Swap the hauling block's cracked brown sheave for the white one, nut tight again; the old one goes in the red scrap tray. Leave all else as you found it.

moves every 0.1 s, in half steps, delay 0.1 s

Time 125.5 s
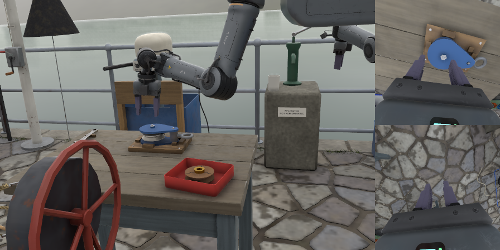C517 R675573683500598521553482583030e673540587 L452591590492600503597508478061e519553535

L408470535501500510500
L406470538501502510500
L406470538501502510500
L406470538501500510500
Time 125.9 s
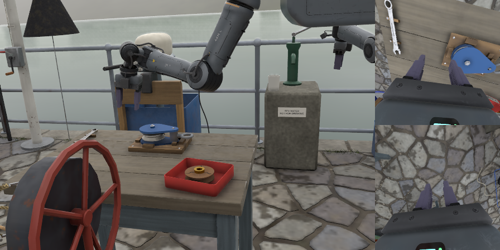C517 R675573683500598521553482583030e673540587 L432584598486599504596515477061e509550549

L406470538501500510500
L406470538501500510500
L406470538502500512500
L408470537502502512500
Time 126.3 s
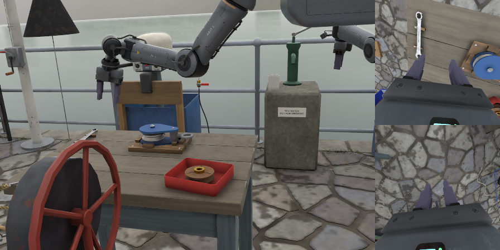C517 R675573683500598521553482583030e673540587 L411578606479598505595521477061e499541566

L414472535501502510500
L422474531501500508500
L443482522501500508500
L464488515
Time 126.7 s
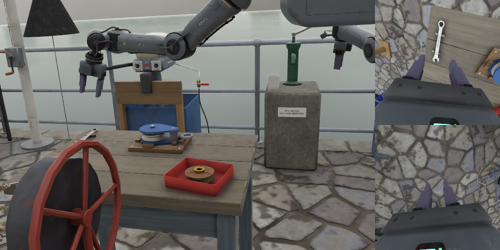C517 R675573683500598521553482583030e673540587 L393572613473596506593527477061e490526579

L485496506
L494498503
hold
hold
L500502500
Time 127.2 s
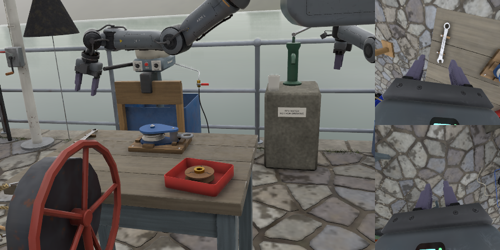C517 R675573683500598521553482583030e673540587 L390571615472596507593529477061e487521581

R500508500e500506500 L500508500e502510500
R500520500e500520500 L502520500e502522500
R500532500e500534500 L502532500e502534500
R500542500e500540498 L500542500e500540502
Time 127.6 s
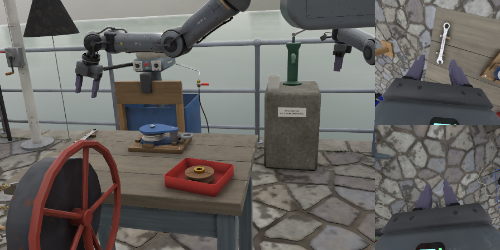C517 R675576683500598521553482583030e673542587 L390574615472596507593529477061e487523581

R500552500e496544499 L500552500e502542502
R500550500e496542499 L500550500e502542502
R500542500e500540500 L500544500e500540500
R500538500e500540500 L500538500e500540500
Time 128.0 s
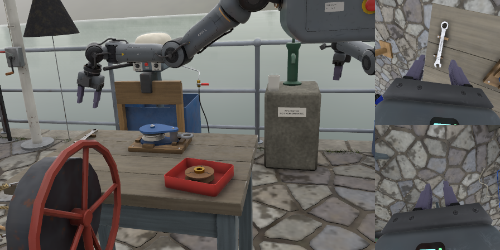C517 R675587683500598521553482583030e672551587 L390585615472596507593529477061e487533581

R500540500e500540500 L500538500e500540500
R500540500e500540500 L500540500e500540500
R500538500e500540500 L500540500e500540500
R500538500e500540500 L500538500e500540500
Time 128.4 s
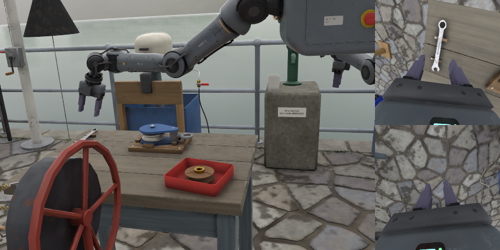C517 R675596683500598521553482583030e672560587 L390594615472596507593529477061e487541581

R500540500e500540500 L500538500e500540500
R500540500e500540500 L500538500e500540500
R500538500e500540500 L500538500e500540500
R500532500e502538502 L498534500e500540500
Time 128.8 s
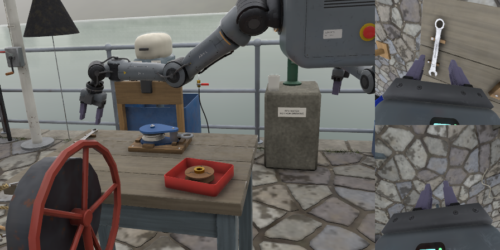C517 R675605683500598521553482583030e672569587 L390603615472596507593529477061e487550581

R500520500e505532503 L498522500e498534498
Le500518498
L500500500
hold
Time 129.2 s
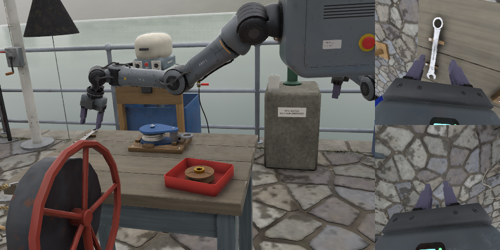C517 R675608683500598521553482583030e673576587 L390606615472596507593529477061e487557581

hold
hold
L494510499502498500466
R500502500 L486518502
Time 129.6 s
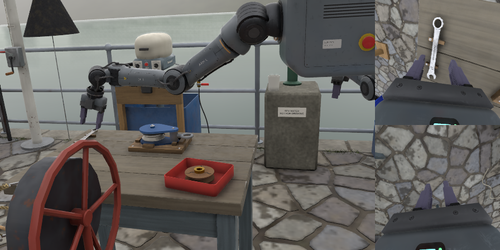C517 R675608683500598521553482583030e673575587 L390607615472596507593529477061e487557581

L482524503500498500500
L482528503500498500500
L482536503
L484540502
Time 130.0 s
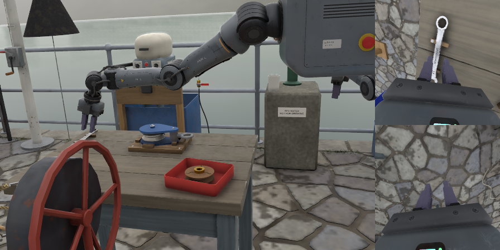C517 R675608683500598521553482583030e673576587 L386613615472596507593529479027e485552582

L488534502
L492524503
L494518503
L496516503
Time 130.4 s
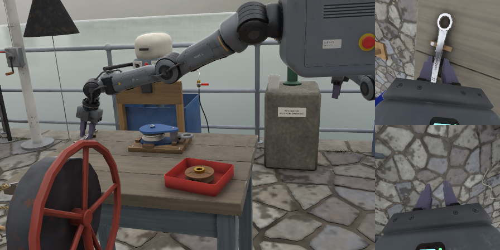C517 R675608683500598521553482583030e673576587 L384620616472596507593529479027e480546582

hold
hold
L500502500500500500474
hold
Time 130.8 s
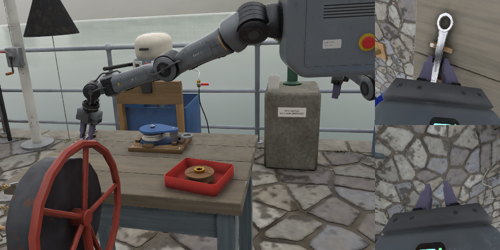C517 R675608683500598521553482583030e673576587 L383621616472596507593529479027e479544581

hold
hold
hold
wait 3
L500488498
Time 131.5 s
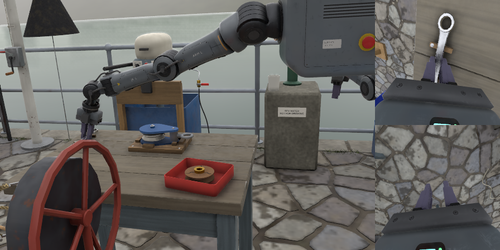C517 R675608683500598521553482583030e673576587 L383621616472596507593529479016e479544581

L502472500500500502500
L512464502503498508500e541550518
L529464504508496511500
L551464503508494513500
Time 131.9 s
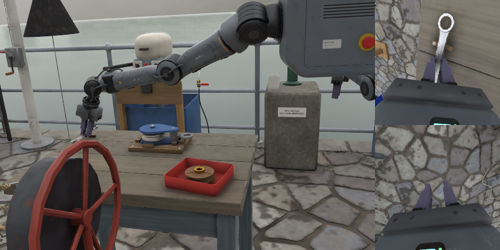C517 R675608683500598521553482583030e673575587 L384616616469595508593532479016e483550583

L575460501506492511500
L591460503505492507500
L600464504503492504500
L602468504502492502500e522554426
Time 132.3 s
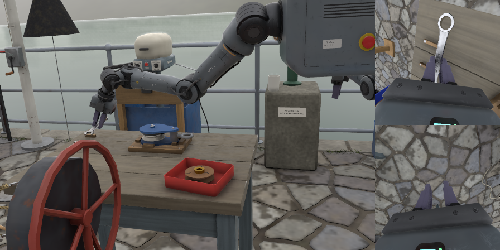C517 R675608683500598521553482583030e673575587 L400607616461591512590541486016e500568582

L604470505502490500500e492542390
L606476505502490498500e469520369
L608480505499492496500e462502376
L610484504499492494500e465490398
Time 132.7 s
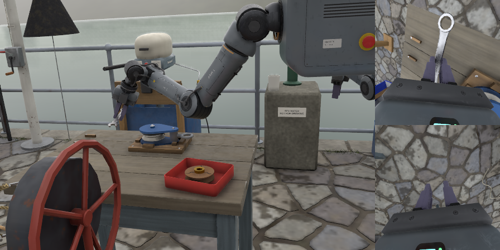C517 R675608683500598521553482583030e673575587 L422600617459591510591542494016e499578560

L614488504497492492500e473482423
L607498501494490487500e481484450
L593510499491490481500e503502479
L566520499492492483500e536528499
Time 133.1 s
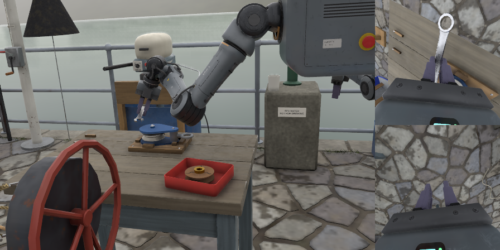C517 R675608683500598521553482583030e673575587 L447598618464593506593536499016e493575542

L533526501e543532504
L508526501e527520502
L498518500
L496510501
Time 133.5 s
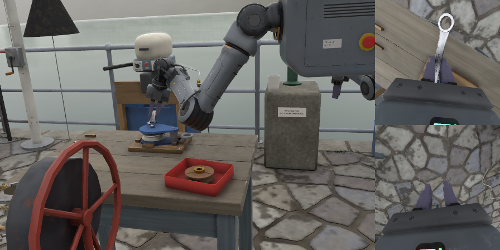C517 R675608683500598521553482583030e673575587 L456603618471596501596529501016e500580542

hold
hold
hold
hold
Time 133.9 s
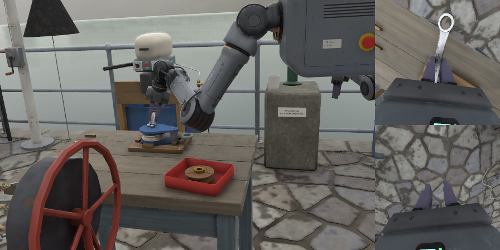C517 R675608683500598521553482583030e673575587 L455605618471596501596529501016e501580542

L502500498
L503500493
L503500490
L503498490
L503500490498500498500
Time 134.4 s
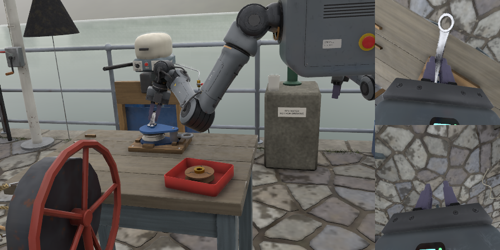C517 R675608683500598521553482583030e673575587 L456605617470595501595530501016e501580541

L504500485498498498500
L506500483
L501500496500500500500
L499504496498498498500
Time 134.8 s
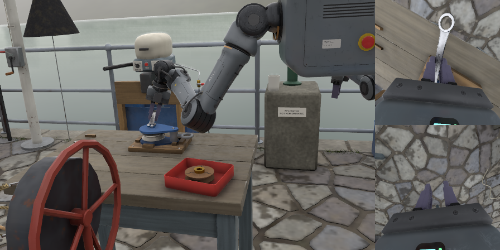C517 R675608684500598521553482583030e673575587 L456604616470595503595530499016e502581539

hold
hold
hold
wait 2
L499502494498496498500
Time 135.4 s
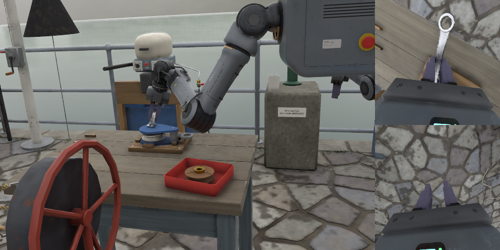C517 R675608683500598521553482583030e673575587 L456604616471596502596529499016e502581540

L499502494496494499500
L501502494
L503500492
L504500487
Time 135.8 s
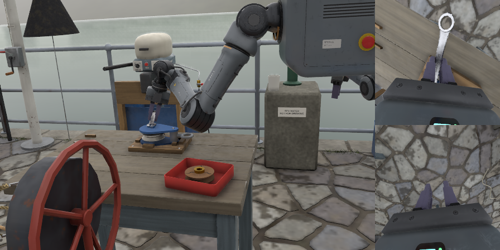C517 R675608683500598521553482583030e673575587 L456605616471596501596529500016e501580540

L506502483
L505502479
L507504477
L506506475
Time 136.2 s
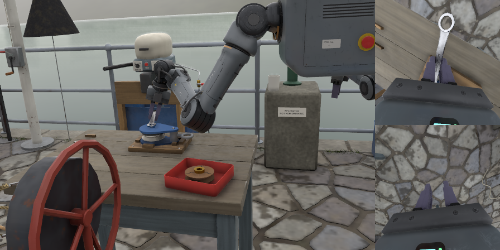C517 R675608684500598521553482583030e673575587 L456604616470595502595530500016e502581539

L506508473
L501504494500500500500
L502504498
hold
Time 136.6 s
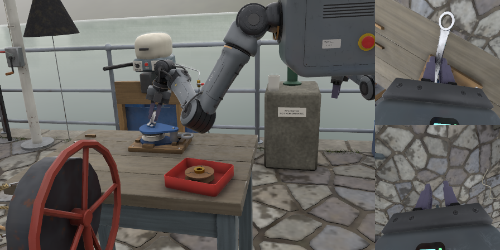C517 R675608683500598521553482583030e673575587 L456604615469595503595531498016e502581538

hold
hold
hold
L501502494
L501502496
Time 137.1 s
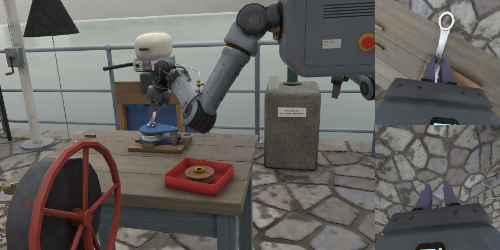C517 R675608683500598521553482583030e673575587 L456604615469595504595531499016e502581539

L501502496
L502500498
hold
hold
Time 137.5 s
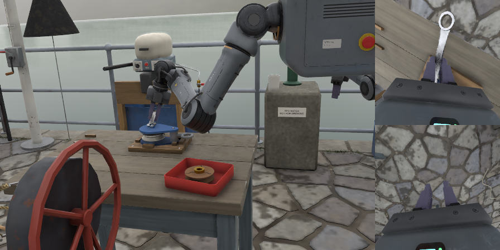C517 R675608683500598521553482583030e673575587 L456604616469595503595531499016e502581539

hold
L502500498498496498500
L500500498500494498500
L502498498500494498500
L504498497499494496500
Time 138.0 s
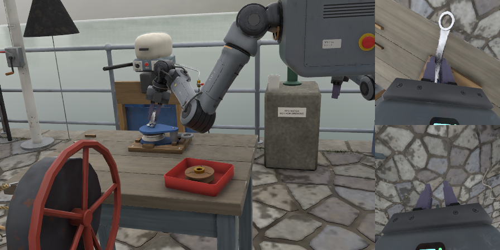C517 R675608683500598521553482583030e673575587 L456604616470595503595530500016e502581539

hold
hold
hold
L500500500
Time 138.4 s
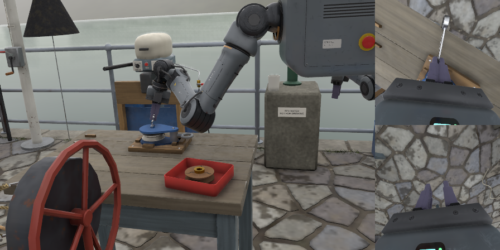C517 R675608683500598521553482583030e673575587 L456604615471596502596529502005e501580540

hold
hold
hold
L499486506
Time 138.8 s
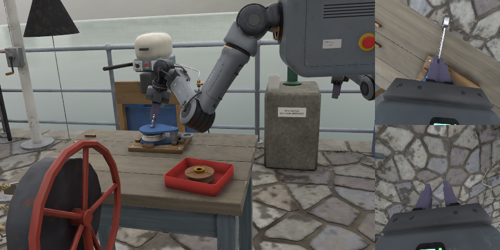C517 R675608683500598521553482583030e673575587 L456604615471596502596529502004e501580540

L494476513
L468480505504506501500
L442492490507510503500
L420502479509514507500
